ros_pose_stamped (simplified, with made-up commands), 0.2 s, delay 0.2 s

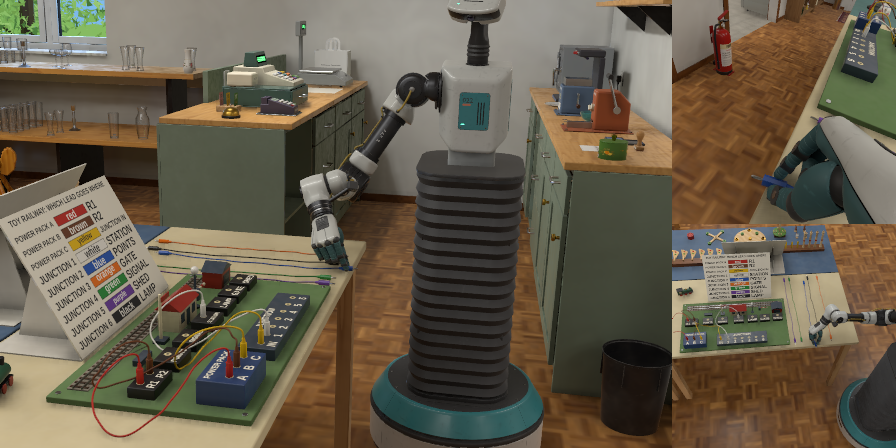R 505 -298 776, -3 42 -91, 100 8 0, 0, tips 16 35 125, 16 56 126, 7 44 67, -10 41 60, -22 41 54. Base. Camera 2427 27 1416, -95 -17 -26, -19 98 2
pose: {position: {x: 0.5054, y: -0.2985, z: 0.7758}, orientation: {x: -0.662, y: -0.717, z: -0.148, w: 0.158}}
gripper: {position: 0.0002}
thumb: {thumb_x: 0.0156, thumb_y: 0.0349, thumb_z: 0.1250}
index: {index_x: 0.0160, index_y: 0.0564, index_z: 0.1262}
middle: {middle_x: 0.0068, middle_y: 0.0437, middle_z: 0.0672}
ring: {ring_x: -0.0100, ring_y: 0.0415, ring_z: 0.0596}
little: {little_x: -0.0218, little_y: 0.0407, little_z: 0.0540}
base: {forward: 0.0000, left: 0.0000, turn_left: 0.000}

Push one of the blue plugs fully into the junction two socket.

pose: {position: {x: 0.5057, y: -0.2986, z: 0.7777}, orientation: {x: -0.663, y: -0.717, z: -0.148, w: 0.158}}
gripper: {position: 0.0076}
thumb: {thumb_x: 0.0155, thumb_y: 0.0290, thumb_z: 0.1244}
index: {index_x: 0.0148, index_y: 0.0619, index_z: 0.1256}
middle: {middle_x: 0.0068, middle_y: 0.0441, middle_z: 0.0666}
ring: {ring_x: -0.0100, ring_y: 0.0414, ring_z: 0.0582}
little: {little_x: -0.0218, little_y: 0.0406, little_z: 0.0530}
